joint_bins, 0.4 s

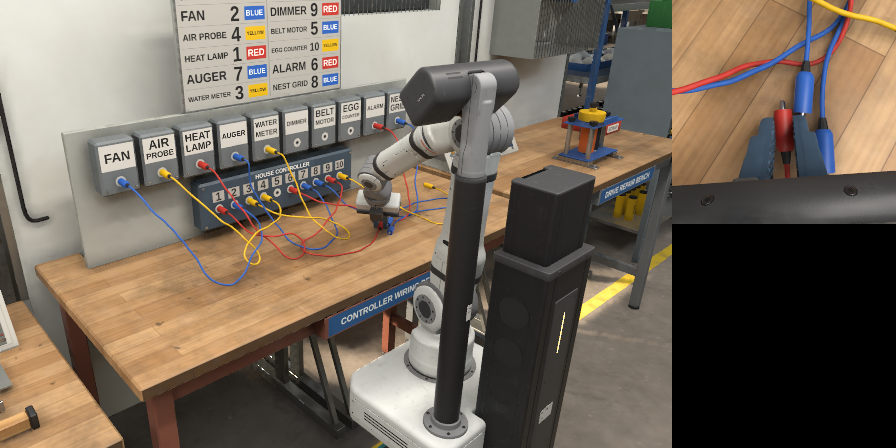R joints 9 -13 137 -41 38 75, 403 -145 17, 32 -46 -83, -82 -57 0, 15. Torso joints 213. Base. Camera -616 932 661, 68 -61 -40, -67 -75 1

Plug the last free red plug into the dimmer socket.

128 126 125 138 134 118 0 128 128 128 128
